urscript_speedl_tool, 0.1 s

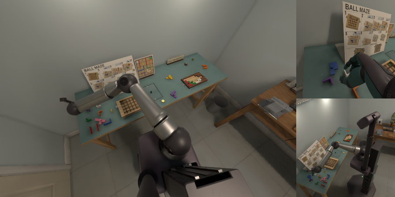R -472 692 395, -37 92 12, 30 0 95, 13, tips 15 27 125, 15 67 125, 6 44 74, -10 40 66, -22 39 60. Base. Camera 790, 0 84 54, 100 0 0

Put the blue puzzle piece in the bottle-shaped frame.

speedl(in_tool([0.034, 0.056, 0.068, 0.00, 0.00, 0.00]), a=5)
rq_move(220)
set_thumb([0.000, 0.000, 0.000])
set_index([0.000, 0.000, 0.000])
set_middle([0.000, 0.000, 0.000])
set_ring([0.000, 0.000, 0.000])
set_little([0.000, 0.000, 0.000])
set_base([0.000, 0.000, 0.00])
